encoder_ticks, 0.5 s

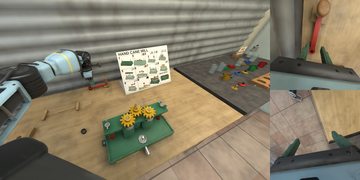R joints 2 135 38 93 129 -90 88, 491 -349 308, -1 -1 -100, 86 51 -1, 110. L joints 120 43 -100 42 -82 84 -55, 640 496 51, 0 -1 -100, -80 -60 0, 38. Torso joints 363. Base. Head 17 41. Camera 210 25 472, 72 22 -66, 29 -96 0
2070,3587,2485,3104,3512,1027,3047,110,3417,2538,914,2523,1110,3001,1423,38,363,0,0,2048,2243,2517

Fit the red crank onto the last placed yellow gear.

2070,3587,2485,3104,3512,1027,3047,110,3407,2522,917,2482,1111,2993,1404,38,363,0,0,2048,2243,2517
